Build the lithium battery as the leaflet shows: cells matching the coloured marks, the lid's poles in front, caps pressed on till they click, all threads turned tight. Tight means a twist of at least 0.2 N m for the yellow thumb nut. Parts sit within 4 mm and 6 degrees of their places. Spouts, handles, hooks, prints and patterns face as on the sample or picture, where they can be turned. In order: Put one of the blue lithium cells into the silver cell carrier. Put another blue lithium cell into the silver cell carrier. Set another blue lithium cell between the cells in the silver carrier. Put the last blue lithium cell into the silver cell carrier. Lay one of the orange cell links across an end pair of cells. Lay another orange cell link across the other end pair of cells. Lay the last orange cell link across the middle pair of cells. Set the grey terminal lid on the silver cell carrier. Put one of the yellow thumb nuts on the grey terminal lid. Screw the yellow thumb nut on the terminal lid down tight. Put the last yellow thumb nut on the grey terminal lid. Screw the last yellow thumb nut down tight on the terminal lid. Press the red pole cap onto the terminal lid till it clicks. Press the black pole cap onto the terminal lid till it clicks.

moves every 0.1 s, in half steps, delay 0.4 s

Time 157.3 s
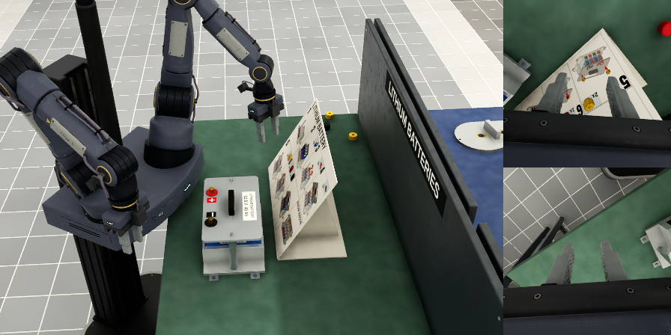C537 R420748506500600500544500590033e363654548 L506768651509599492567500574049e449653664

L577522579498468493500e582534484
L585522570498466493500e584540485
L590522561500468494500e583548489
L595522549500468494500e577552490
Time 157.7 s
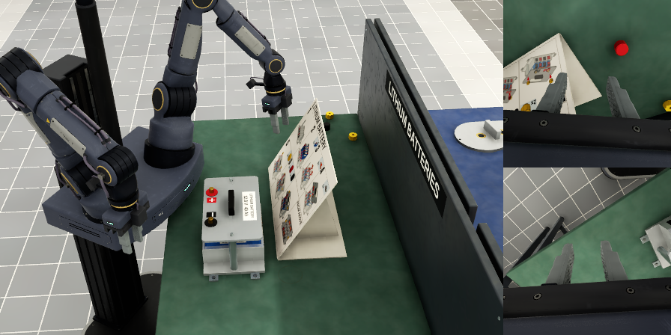C537 R420748506500600500544500590033e363654548 L517774671513599492549500587049e463657662

L600520541500470494500e576556489
L602516535500470494500e573560486
L605516532500470494500e569566488
L606516527500470494500e564572489
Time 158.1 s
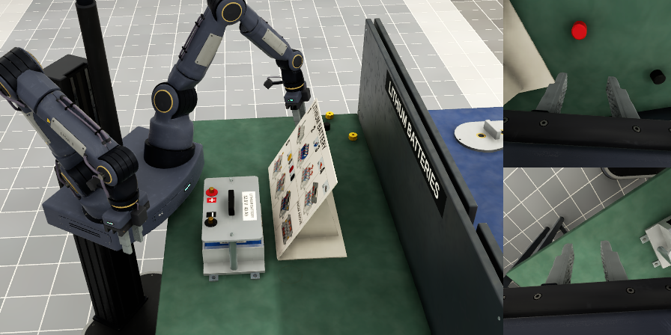C537 R420748506500600500544500590033e363655548 L537779685519598495527500596049e481667659

L603516528500472494500e562576492
L588522523500476494500
L567532518501482496500
L539532510501488496500
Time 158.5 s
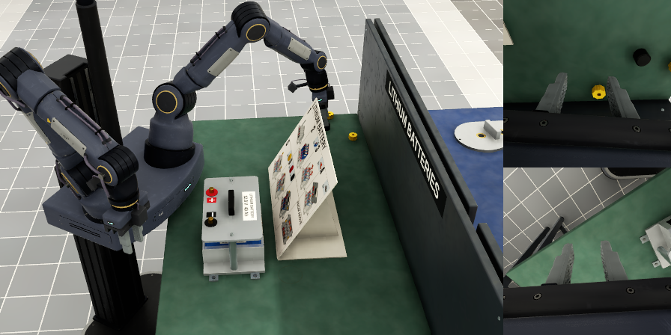C537 R420748506500600500544500590033e363655548 L559783692522597499505500600049e496681656

L517526504
L502516501
hold
hold
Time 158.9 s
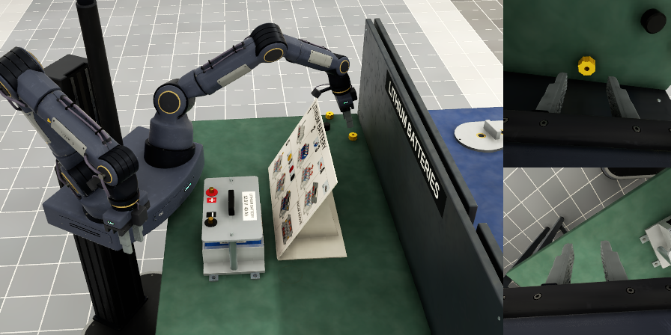C537 R420748506500600500544500590033e363654548 L576789697525597503489500599049e506695657

hold
hold
hold
L497498497
